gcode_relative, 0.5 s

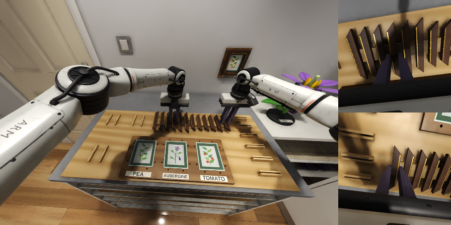R 586 -284 45, 0 0 -100, 0 100 0, 19. L 576 -4 46, 0 0 -100, -1 -100 0, 19. Base. Head 3 43. Camera 153 3 501, 73 3 -68, 4 -100 0

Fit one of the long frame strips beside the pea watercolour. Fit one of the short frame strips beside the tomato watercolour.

T1 G91 G1 X-34.2 Y35.6 Z26.9 A0.1 B0.2 C25.8 S8.0
T2 G91 G1 X-66.1 Y27.8 Z26.7 A0.0 B0.0 C0.0 S8.3
